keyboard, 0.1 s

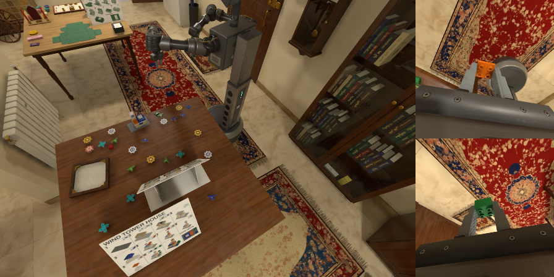R -98 1065 1784, -6 94 34, -99 -1 -16, 30. L -388 945 1390, -1 100 0, 63 1 77, 31. Base. Camera 1156, 4 83 55, 100 -5 0

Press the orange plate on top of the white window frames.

R> a1 f1 s1 q1 x30 L> x31 B 16 0 1.5
